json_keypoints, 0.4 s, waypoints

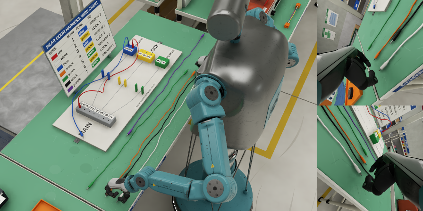R 242 -286 29, 5 -34 -94, 100 -1 6, 6, tips 18 32 106, 18 62 108, 6 44 74. L 246 549 33, 4 34 -94, -100 -2 -5, 6, tips 18 -32 106, 18 -62 107, 7 -44 74. Base. Camera -252 1070 1443, 32 -56 -77, -87 -49 -1
{"right": {"points": [236.4, -245.1, 141.9, 229.2, -285.9, 28.5, 255.1, -286.3, 30.0], "thumb": [18.1, 32.1, 105.9], "index": [18.0, 62.4, 107.6], "middle": [5.9, 43.7, 74.1]}, "left": {"points": [241.1, 508.1, 145.8, 232.6, 549.1, 32.6, 258.8, 549.6, 33.9], "thumb": [17.6, -31.8, 105.9], "index": [18.3, -62.1, 107.3], "middle": [6.6, -43.8, 73.9]}, "base": [0.0, 0.0, 0.000]}

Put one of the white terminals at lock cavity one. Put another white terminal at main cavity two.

{"right": {"points": [246.5, -221.7, 112.5, 234.0, -264.1, 0.2, 259.8, -266.6, 1.2], "thumb": [18.2, 32.7, 105.5], "index": [18.0, 62.2, 107.5], "middle": [5.8, 43.1, 73.6]}, "left": {"points": [238.6, 488.8, 112.5, 232.4, 532.2, 0.1, 258.6, 531.2, 1.3], "thumb": [17.6, -31.6, 106.0], "index": [18.2, -61.7, 107.3], "middle": [6.6, -43.9, 73.9]}, "base": [0.1, 0.0, 0.000]}
